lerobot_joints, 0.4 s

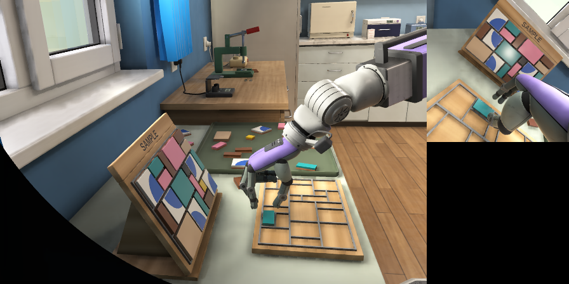R joints -27 79 44 -25 -48 43, 621 247 832, 1 0 -100, 100 -6 1, 29, tips 15 26 122, 24 70 123, 6 69 123, -8 32 78, -18 32 70. Torso joints 630. Base. Camera 654 938 1205, 9 -94 -33, -100 -8 -4
{"j1.pos": -27.5, "j2.pos": 79.2, "j3.pos": 43.7, "j4.pos": -24.6, "j5.pos": -48.4, "j6.pos": 42.5, "grip.pos": 31, "thumb_x.pos": 15.3, "thumb_y.pos": 25.8, "thumb_z.pos": 122.0, "index_x.pos": 24.1, "index_y.pos": 69.6, "index_z.pos": 123.2, "middle_x.pos": 6.3, "middle_y.pos": 69.1, "middle_z.pos": 122.9, "ring_x.pos": -8.3, "ring_y.pos": 31.6, "ring_z.pos": 78.1, "little_x.pos": -18.2, "little_y.pos": 32.0, "little_z.pos": 70.1, "t1.pos": 630.0, "forward.pos": 0.0, "left.pos": 0.0, "turn_left.pos": 0.0}

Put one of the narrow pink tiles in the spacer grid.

{"j1.pos": -16.3, "j2.pos": 80.6, "j3.pos": 27.3, "j4.pos": -7.8, "j5.pos": -43.6, "j6.pos": 13.1, "grip.pos": 57, "thumb_x.pos": 15.2, "thumb_y.pos": 12.5, "thumb_z.pos": 122.0, "index_x.pos": 24.2, "index_y.pos": 82.7, "index_z.pos": 123.3, "middle_x.pos": 6.3, "middle_y.pos": 83.0, "middle_z.pos": 123.0, "ring_x.pos": -8.3, "ring_y.pos": 31.6, "ring_z.pos": 77.8, "little_x.pos": -18.0, "little_y.pos": 32.2, "little_z.pos": 70.6, "t1.pos": 630.0, "forward.pos": 0.0, "left.pos": 0.0, "turn_left.pos": 0.0}
